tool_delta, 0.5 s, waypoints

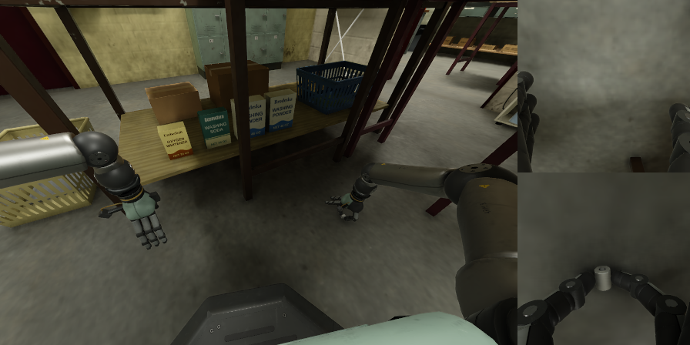R 424 744 479, -3 100 4, -51 -5 86, 14, tips 0 -17 145, 23 98 134, 0 15 146, -23 101 131. L -351 525 309, 0 100 1, -41 -1 91, 126, tips 0 76 145, 23 -74 147, 0 -74 147, -23 -74 147. Base. Camera 763, 0 69 73, 100 0 0

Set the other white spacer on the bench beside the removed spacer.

R500500487500500500486t500507497i500493505m500490496r500487509 L500500500 B500500500
